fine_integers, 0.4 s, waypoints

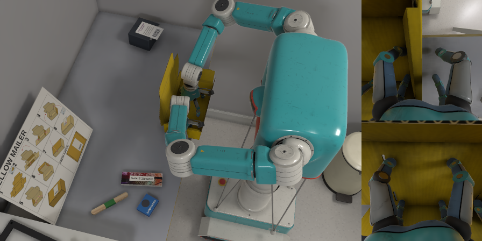R 398 -138 813, 0 0 -100, 71 70 0, 124, tips 0 -69 123, 68 0 123, 0 69 123, -68 0 123. L 408 24 822, 0 1 -100, -69 73 0, 75, tips 0 44 123, 44 0 123, 0 -45 123, -44 0 123. Base. Camera 247 824 2283, 10 -51 -86, -98 -22 2
39762,-13842,81345,-12148,-28966,-41,12446,0,-6856,12319,6792,0,12336,0,6930,12290,-6828,0,12309,40789,2385,82151,-11622,29162,84,7519,0,4384,12328,4435,0,12322,0,-4475,12331,-4360,0,12312,0,0,0

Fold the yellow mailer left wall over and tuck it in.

39689,-13969,80407,-12170,-28961,-61,10882,0,-6374,12467,6605,0,12444,0,6812,12315,-6477,0,12413,40892,2409,82112,-11613,29164,108,6701,0,3523,12333,4437,0,12222,0,-4475,12231,-3549,0,12316,2,0,0
